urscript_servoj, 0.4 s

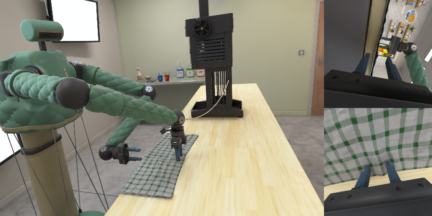R joints 89 27 -115 83 -88 64 -121, 861 -113 954, 0 0 -100, 5 100 0, 41. L joints 71 10 -129 110 -24 -111 31, 628 -99 949, 100 -4 0, 0 0 100, 44. Torso joints 862. Camera 1092 -1110 1499, -28 93 -26, 96 26 -10
servoj([1.5497, 0.4794, -2.0094, 1.4532, -1.5425, 1.1185, -2.1203]) # right
rq_move(160) # right
servoj([1.2435, 0.1702, -2.2445, 1.9151, -0.4210, -1.9359, 0.5451]) # left
rq_move(153) # left
set_torso([0.862])

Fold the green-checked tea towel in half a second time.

servoj([1.5461, 0.4795, -2.0103, 1.4530, -1.5440, 1.1151, -2.1286]) # right
rq_move(167) # right
